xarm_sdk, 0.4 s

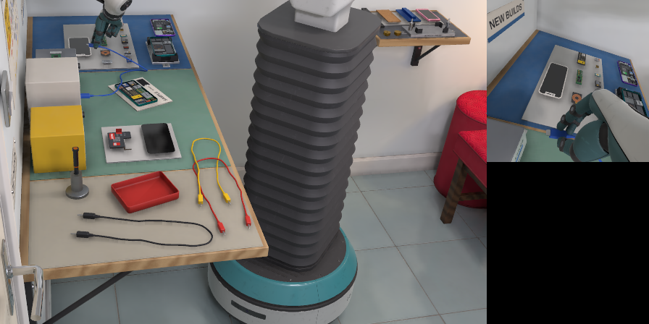R 299 -612 115, 24 -23 -94, -84 -53 -9, 7, tips 14 35 124, 24 55 127, 7 58 125, -10 43 56, -22 42 51. Base. Camera 1844 668 1020, -75 -36 -56, -48 88 8
arm.set_servo_cartesian([299.1, -611.7, 114.5, -174.8, -19.1, -59.3])
arm.set_gripper_position(62)
arm.move_thumb(13.9, 34.6, 124.4)
arm.move_index(24.5, 55.3, 126.5)
arm.move_middle(6.8, 57.8, 124.8)
arm.move_ring(-9.9, 43.1, 55.7)
arm.move_little(-21.8, 41.5, 50.9)
base.move(0.0, 0.0, 0.0)

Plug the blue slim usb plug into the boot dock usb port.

arm.set_servo_cartesian([304.0, -616.3, 114.8, -174.4, -19.7, -59.4])
arm.set_gripper_position(0)
arm.move_thumb(16.8, 47.8, 120.4)
arm.move_index(22.7, 46.4, 123.3)
arm.move_middle(6.4, 52.9, 122.7)
arm.move_ring(-10.1, 43.4, 55.6)
arm.move_little(-21.3, 41.0, 51.2)
base.move(0.0, -0.1, 0.0)
